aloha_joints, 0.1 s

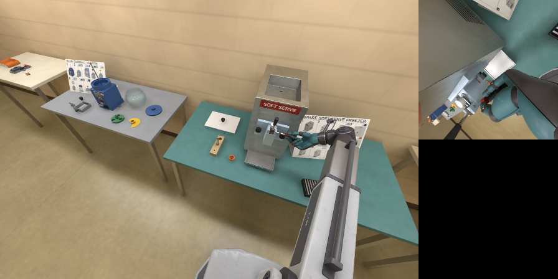R joints 15 86 188 53 -93 70, 730 23 327, 2 100 -1, 17 -1 -98, 8, tips 16 37 121, 23 61 122, 7 59 123, -8 28 65, -17 30 57. Torso joints 704. Base. Head 21 48. Camera 27 199 961, 62 24 -75, 36 -93 0
[0.267, 1.498, 0.188, 0.923, -1.621, 1.225, 0.09, 0.016, 0.037, 0.121, 0.023, 0.061, 0.122, 0.007, 0.059, 0.123, -0.008, 0.028, 0.065, -0.017, 0.030, 0.057, 0.704, 0.000, 0.000, 0.000, 0.370, 0.846]

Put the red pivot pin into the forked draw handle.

[0.260, 1.498, 0.186, 0.924, -1.614, 1.230, 0.00, 0.015, 0.045, 0.118, 0.023, 0.059, 0.122, 0.006, 0.050, 0.119, -0.008, 0.028, 0.064, -0.016, 0.031, 0.057, 0.704, 0.000, 0.000, 0.000, 0.370, 0.846]
